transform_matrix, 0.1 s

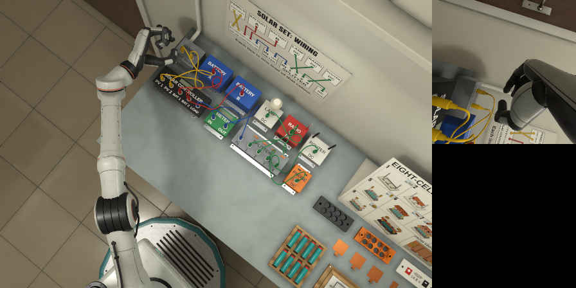R 742 582 141, 81 -47 -35, 52 85 8, 9, tips 24 45 155, 25 89 157, 9 62 105, -14 57 94, -30 55 85. Base. Camera 441 90 1404, 12 11 -99, 72 -70 1
matrix: -0.261 0.524 0.811 0.742 0.254 0.848 -0.466 0.582 -0.931 0.084 -0.354 0.141; gripper: 0.009; thumb: 0.024 0.045 0.155; index: 0.025 0.089 0.157; middle: 0.009 0.062 0.105; ring: -0.014 0.057 0.094; little: -0.030 0.055 0.085
base: 0.000 0.000 0.000

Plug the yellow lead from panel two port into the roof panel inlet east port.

matrix: -0.283 0.533 0.797 0.716 0.255 0.843 -0.473 0.560 -0.925 0.070 -0.374 0.174; thumb: 0.025 0.045 0.155; middle: 0.009 0.062 0.106; ring: -0.014 0.057 0.093; little: -0.030 0.055 0.084
